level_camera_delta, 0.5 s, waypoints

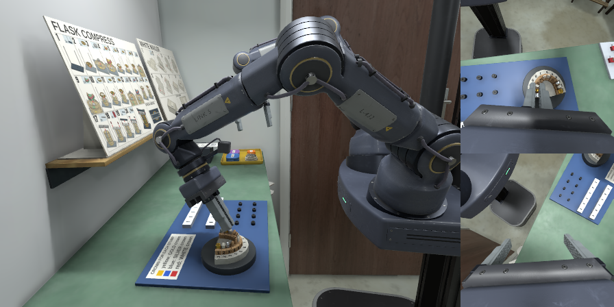R 79 155 906, 15 94 -30, -90 0 -45, 110. L -23 298 504, 48 85 -24, -34 -8 -94, 7. Camera 368, -1 27 96, 100 5 0

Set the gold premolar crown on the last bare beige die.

R500500500 L501505500500500500493
